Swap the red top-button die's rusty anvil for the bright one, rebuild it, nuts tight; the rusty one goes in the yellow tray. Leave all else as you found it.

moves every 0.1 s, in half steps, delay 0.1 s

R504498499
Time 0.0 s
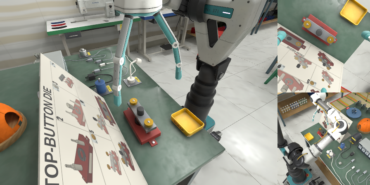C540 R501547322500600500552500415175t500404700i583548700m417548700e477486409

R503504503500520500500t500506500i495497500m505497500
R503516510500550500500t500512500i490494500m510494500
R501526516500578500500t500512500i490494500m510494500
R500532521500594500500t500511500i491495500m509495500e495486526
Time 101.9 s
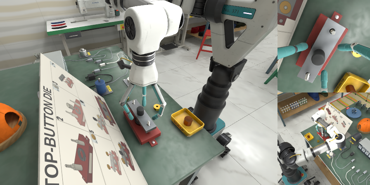C540 R503592332500600499590500544071t500455699i535521699m465521699e481511421

Rt500504500
Rt500503500m500499500
Rt500502500
hold
R504496499
R504480499
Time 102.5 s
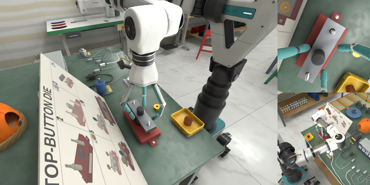C540 R503592332500600499590500544068t500460699i534520699m465520699e481511421

R501464502500498500500t500503500i498498500m502499500
R492458517500488500500t500508500i493495500m507496500
R482466537502476499500t500512500i490494500m510494500
R463482567502466499500t500501500i498499500m502499500e486498573
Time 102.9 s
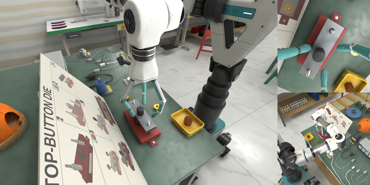C540 R503588333500600499589501545061t500463700i532518699m468519699e481509422

R446494593500462500500t500513497i484491496m516491496e484506601
R433504613500460500500t500503500i498499500m502499500e485512625
R430514623500460500500t500508499i491495498m509495498e490520634
R434526615500460500500t500497502i504503502m496502502e496526622
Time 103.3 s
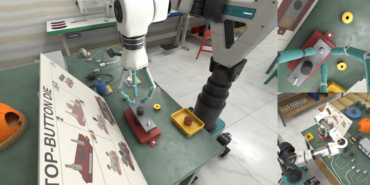C540 R495586346500600499578500562033t500476698i519511698m481511698e479509437

R444536600502460501500t500498501
R462542570502460501500
R478542544502462501500
R491532519500472500500i501500500
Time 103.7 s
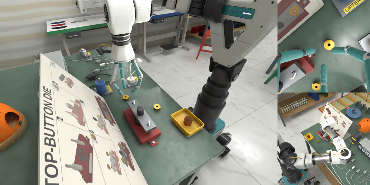C540 R486592364500600500562500579040t500473700i522514699m477513699e479513455

hold
hold
R502498499
hold
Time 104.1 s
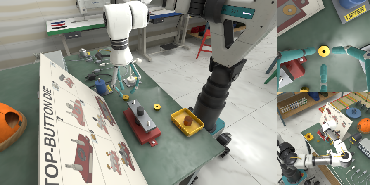C540 R484596367500600500552500586041t500473700i523514699m477513699e480516458

hold
R502516499
R502534499
R502546499501504502500
R502544499t500503500i498499500m502499500
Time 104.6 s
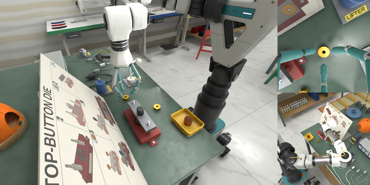C540 R484599367500600500552500586041t500473700i523514699m477513699e479518458

R504528499t500509500i493496500m507496500
R504514499500498500500t500508500i494496500m506497500
Rt500505498i494496498m506496498
Rt500509497i489493496m511493496
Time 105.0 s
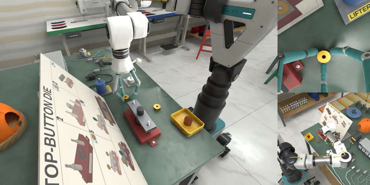C540 R484604367500600500553500585028t500480700i518511699m482510699e479520458

Rt500513496i483490494m517490494
Rt500513496
hold
hold
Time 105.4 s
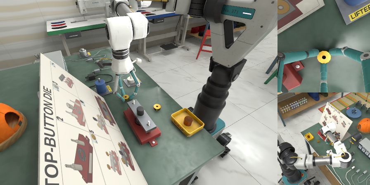C540 R484604367500600500552500585024t500482699i516509699m484509699e479520458

R504480499500496500500
R505458496500490500500e502476499
R513430480500478500500
R522412460500468500500
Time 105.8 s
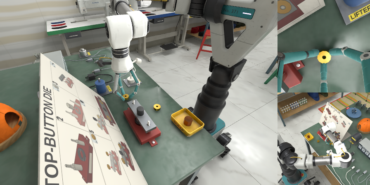C540 R484602366500600500550500586024t500482698i516510699m484509699e479519458

R533404434500460500500
R542408417500458500500
R545420414500456500500e504460413
R542434417500458500500e507464417
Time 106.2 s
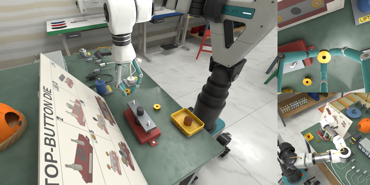C540 R489586356500600500529500596024t500482698i517510699m484509699e479510445

R535456433500458500500
R528478448500460500500
R518504470500470500500
R510520485
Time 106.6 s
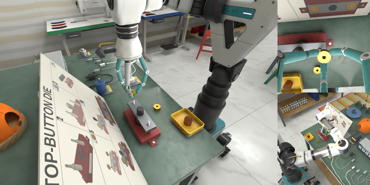C540 R493580345500600500508500600024t500482698i516510699m484509699e480507436

R505520496
R502510499
hold
hold
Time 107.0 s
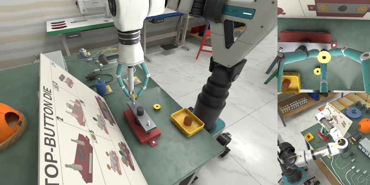C540 R494583344500600500501500600024t500482698i516510699m484509699e479509434

R504500499
R503502497
R503504497
R503506497t500511497
R504508499
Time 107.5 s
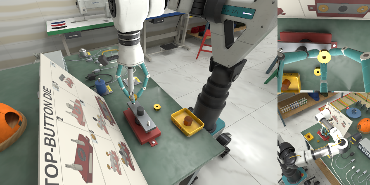C540 R494583343500600500501500600024t500482698i516510699m484509699e479509434

R504508499
R502506501
hold
hold
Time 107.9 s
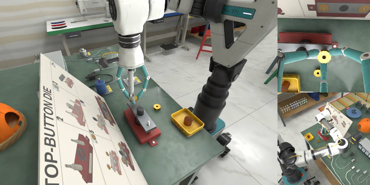C540 R494585343500600500501500600024t500482698i516509699m484509699e479510434

R504498499
hold
hold
hold
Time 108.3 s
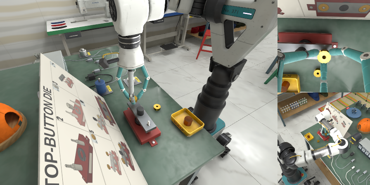C540 R494585343500600500501500600024t500482698i516509699m484509699e479510434

R502502499t500513496i480490492m518488492
R502508499t500515495i477488491m522486491
R502510499t500516495i477487491
R502510499
R502504499501504502500m523487491
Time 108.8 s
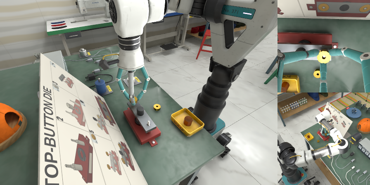C540 R494586343500600500501500600023t500482698i516510698m484508699e479511434

R504502499501514502500
R504500499500554500500e501494502
R504500499500600500500
R502500499500636500500e502484506
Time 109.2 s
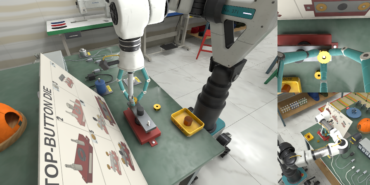C540 R494587343500600500510500599023t500483698i516509699m484509699e479511434

R502500499500652500500
R502500499500654500500
R502500499500656500500e502490499
R504500499500656500500
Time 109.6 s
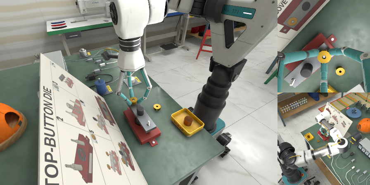C540 R494587343500600500579500562023t500482698i517509699m485509698e480509434

R504500499500656500500e503480503
R504500501500656500500
R504500501500656500500
R504500499500656500500e502488501
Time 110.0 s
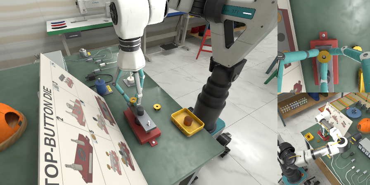C540 R494587343500600500594500467023t500482698i517508699m485509698e480505434

R504500499500656500500i476489491m521486491
R504500499499656498500e504480501
R504500499499656498500
R504498499500656500500
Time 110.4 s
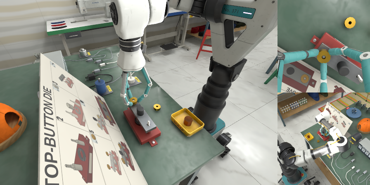C540 R494587343500600500544500410023t500482699i516509698m484508698e481503433

R504498499500656500500e504482501
R504498499500656500500
R504500499500656500500e506476500
R504500499500658500500
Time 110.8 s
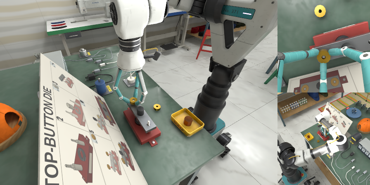C540 R494587343500600500458500409023t500482699i516509698m484508699e482499433

R504498499500658500500
R504498499500656500500e508478498
R502498499498656501500
R502498499500654500500e510472499
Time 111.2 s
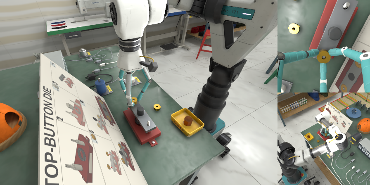C540 R494587343500600500403500476023t500482698i516509698m484508699e483496432

R504500499500644500500t500512496i483491493m517490493
R502500499500604500500t500504499i494497498m506496498
R504498499500560500500t500499500i500501500m499500500
Ri501501500m499500500
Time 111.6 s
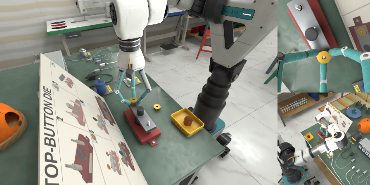C540 R494587343500600500416500554024t500482698i516509699m484509699e485491431

R502498499500508500500t500498500i501501500m498500500
Rt500498500i501501500m498500500
R502498501t500497500i502501500m498501500
Rm498501500
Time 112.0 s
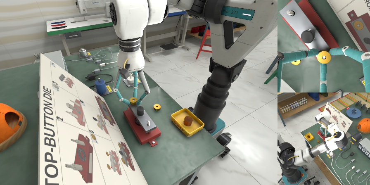C540 R494587343500600500422500563030t500479699i518511699m481510699e485491432

Rt500498500i502501500m498502500
R502498499501474502500t500498500
R502498499501430502500t500498501e495512504
R502498499500388500500i501500501
R504498499500364500500
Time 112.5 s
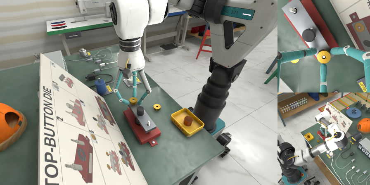C540 R494587343500600500414500552036t500476699i521512699m479512699e484491432

R502498499500356500500e490526507
R502498499500354500500
R502496499500354500500
R504498499500352500500e491528505
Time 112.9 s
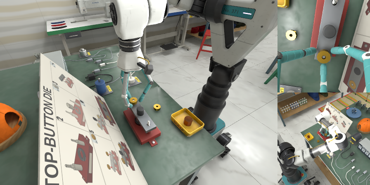C540 R494587343500600500403500476037t500475700i522512700m479512699e483495433

R502498499500352500500
R504498499500352500500e493524504
R504498499501354502500
R502498499501354502500e493520506
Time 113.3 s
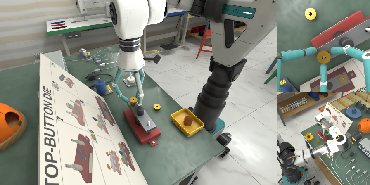C540 R494587343500600500454500411037t500475700i522512700m479512699e482499433

R502498499501352502500
R502496499500352500500e495520504
R504498499500352500500
R502498499500354500500e496518501
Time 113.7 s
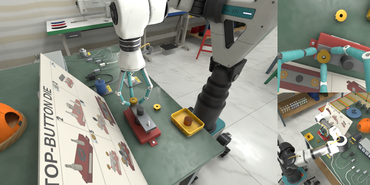C540 R494587343500600500545500411037t500475700i522512700m479512699e481504434

R502498499500352500500
R502498499501352502500
R504498499501352502500e496518501
R504496501501354502500
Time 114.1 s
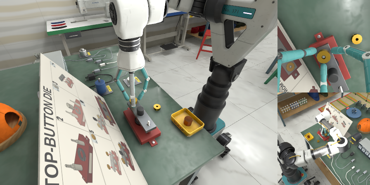C540 R494587343500600500597500474037t500475700i522512700m479512699e480507434

R504498501500354500500e497516503
R504498499500352500500
R502498499500352500500e497516503
R502498499500352500500
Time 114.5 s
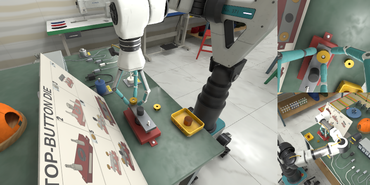C540 R494587343500600500589500546037t500475700i522512700m479512699e480509434

R502498499500354500500t500505500i495497500m503498501e498512501
R502498499500352500500
R502498499498380501500t500505500i495497500m504498501
R504498499499426502500i497499499m502499499
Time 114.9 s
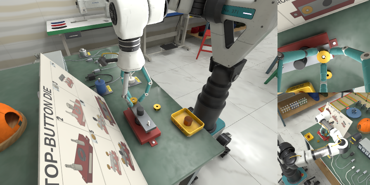C540 R494587343500600500515500599029t500480700i518510700m481510700e479511434

Rt500508497i489494496m510494496
R504498499500488500500t500514495i483489493m517491493
R504498499500522500500e501494502
R504496501500570500500i484488493
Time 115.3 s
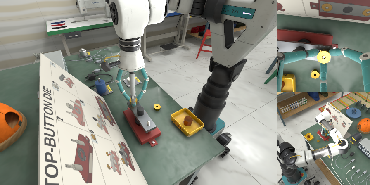C540 R494587343500600500493500600025t500482699i516510699m483509699e479512434

R504496501500618500500
R502496501500644500500i482490493m514490495e502490499
R502496499500654500500
R502496499500656500500t500513496i480491493m514489495e502484501
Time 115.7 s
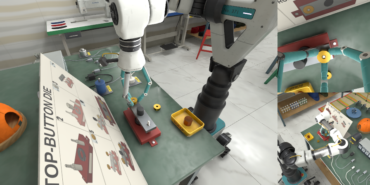C540 R494587343500600500543500590024t500482699i517508699m485510698e479511434

R502496499500658500500i481491493
R502496499500658500500t500515495i479489492m517488493e502484501
R504496499500658500500t500517494i476488490m520487491e503480503
R504496499500656500500t500518494i476487490m521486491
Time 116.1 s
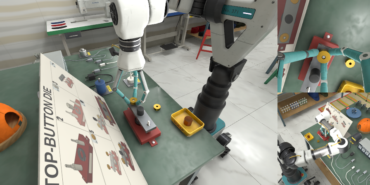C540 R494587343500600500597500523024t500482699i516509699m484509699e480508434

R504496501500656500500
R504496501500658500500e503482503
R504496499500658500500
R504496499500658500500e504480501
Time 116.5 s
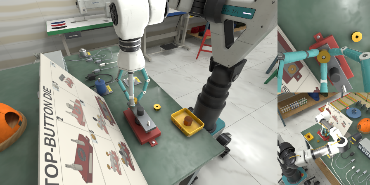C540 R494587343500600500579500438023t500482699i516509699m484509699e480505434

R504496499500656500500
R502496499500656500500e504482501
R504496499500656500500
R504496499500658500500e506474500
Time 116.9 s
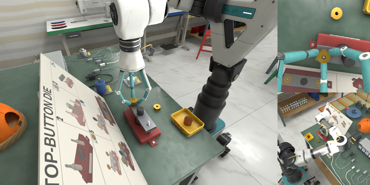C540 R494587343500600500490500401023t500482699i516509699m484509699e481501433

R504496499500658500500
R504496499500658500500
R504496499500656500500e506476500
R502496499500656500500
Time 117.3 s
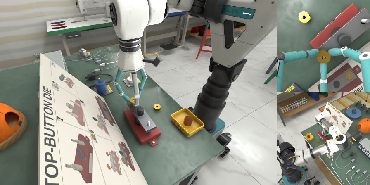C540 R494588343500600500422500437023t500482698i516509699m484509699e482498433

R504496499500656500500
R504496501500654500500e508478498
R504496499500628500500t500509497i487493495m510492496
R502496499501584502500t500499500i499500500m500499500
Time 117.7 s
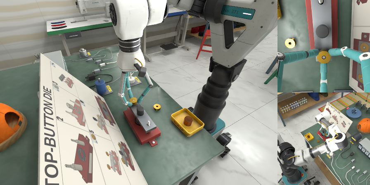C540 R494588343500600500402500521023t500482698i516509699m484509699e484494432

Ri501500500m499500500
Rt500498500i501501500m499500500
R502498501500504500500t500498500i501501500m499501500
Rt500498500i502501500m498501500
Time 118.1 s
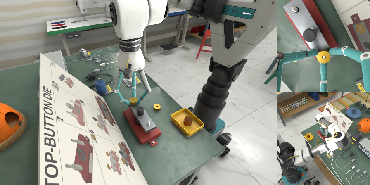C540 R494587343500600500416500555028t500480699i518510700m482511699e484492431

Rt500498500i502501500m498501500
R504498499t500498500i503502500m497501500
Rt500498501
Rt500498501
hold
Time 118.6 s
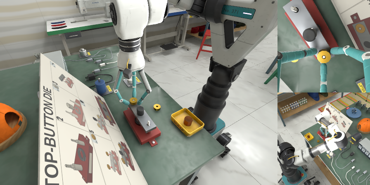C540 R494587343500600500416500555036t500476699i521512700m479512699e484492432

R504498499
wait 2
R504496499500450500500e497508503
R502496499500400500500
R502496499498360501500e490524509
R502496499500348500500
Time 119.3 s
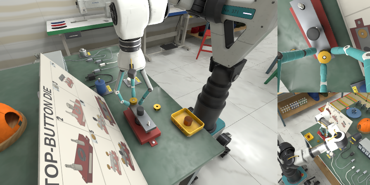C540 R495587343500600500406500535036t500476700i521512700m479512699e484492432

R502496499500344500500
R504496499500344500500e491528505
R502498499500344500500
R502496499498342501500
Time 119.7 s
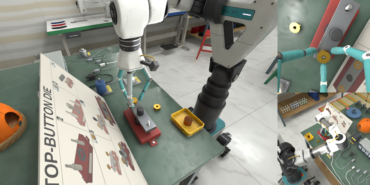C540 R495587343500600500419500441036t500476700i521512700m479512699e482498433

R502500501501342502500e492526507
R502500499501342502500
R502498499501344502500e496518499
R504496499500344500500
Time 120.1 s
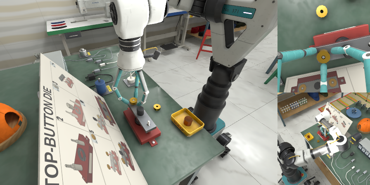C540 R494587343500600500484500401036t500476700i521512700m479512699e481501433

R504496499500344500500
R504498499500342500500e495520504
R502498499501342502500
R502498499501342502500
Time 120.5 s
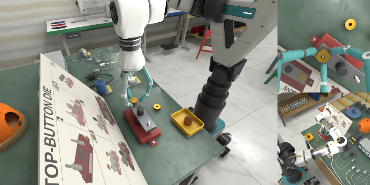C540 R495587343500600500567500426036t500476700i521512700m479512699e480505434

R504498499501344502500e496520501
R502498499500344500500
R504498499500344500500e497516503
R504500499500342500500
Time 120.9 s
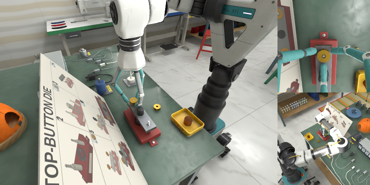C540 R494587343500600500600500506036t500476700i521512700m479512699e480507434

R502500499501342502500e497516503
R502500501501342502500t500503500i497498500m502499500
R502498499500342500500t500505500i496497500m504498500e497512505
R504500499500352500500t500505500i496497500
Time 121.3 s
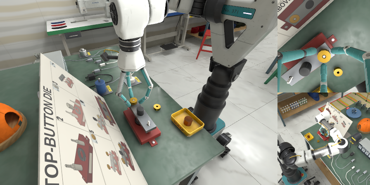C540 R494587343500600500547500588033t500477700i520511700m480512699e479511434

R502500499500396500500t500504500i496498500m504498500
Rt500504499i495497498m504498499
R504498499500480500500t500511496i486491494m513493495
R504498499500500500500t500513495i484489493m516491494
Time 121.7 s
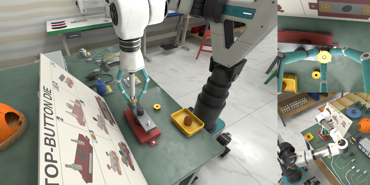C540 R494587343500600500493500600026t500481700i517511699m483509699e479512434

R504498499500546500500
R504496501500596500500e501490504
R504496501500634500500i484490494
R502496499500650500500m513491495
